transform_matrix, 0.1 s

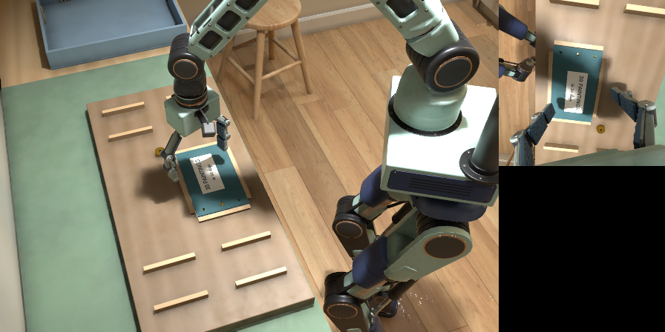R 486 130 86, -1 0 -100, 61 80 -1, 122. Camera 204 962 1052, 13 -65 -75, -98 -20 0
matrix: -0.795 0.606 -0.007 0.486 0.606 0.795 -0.004 0.130 0.003 -0.008 -1.000 0.086; gripper: 0.122

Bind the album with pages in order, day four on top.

matrix: -0.969 0.246 -0.006 0.523 0.246 0.969 -0.002 0.113 0.006 -0.004 -1.000 0.089; gripper: 0.088
